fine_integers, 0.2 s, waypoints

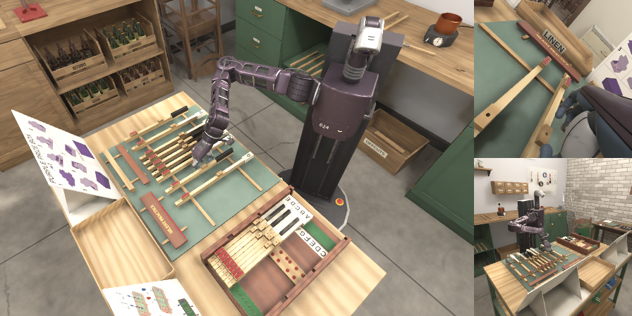R 404 -414 54, 0 -1 -100, 91 -41 0, 24, tips 13 14 90, 13 65 91, 6 37 63, -8 33 55, -18 32 50. Base. Camera 967 8 967, -56 -27 -78, -44 90 0
40397,-41416,5375,26299,17087,-29,2407,1319,1403,9020,1344,6458,9112,562,3681,6256,-829,3336,5523,-1791,3244,4975,0,0,0

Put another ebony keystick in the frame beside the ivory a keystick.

40429,-41363,4839,26378,17139,-3,1963,1419,1803,9020,1444,5958,9112,563,3683,6267,-835,3335,5520,-1771,3236,4973,-2,0,0
